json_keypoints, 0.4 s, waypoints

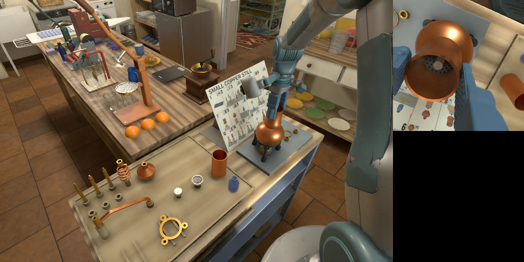R 394 -436 238, 0 0 -100, 5 100 0, 56. Base. Camera 148 234 738, 52 -55 -66, -74 -67 -3
{"arm": {"points": [394.3, -435.8, 357.6, 392.0, -473.7, 237.5, 395.6, -397.7, 237.6]}, "base": [0.0, 0.0, 0.000]}

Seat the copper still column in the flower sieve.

{"arm": {"points": [393.9, -435.4, 357.1, 391.8, -481.1, 237.1, 395.5, -390.1, 237.0]}, "base": [-0.4, -0.5, -0.001]}
